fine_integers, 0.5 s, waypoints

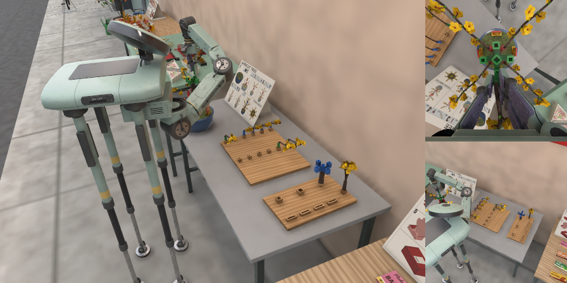R 329 494 372, 2 0 -100, -85 53 -2, 11. Base. Camera 372 -1325 1070, 1 83 -56, 99 -7 -8
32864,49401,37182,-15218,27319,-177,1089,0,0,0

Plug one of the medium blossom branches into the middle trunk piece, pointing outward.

32803,49569,36826,-15412,27225,-55,0,8,6,-1
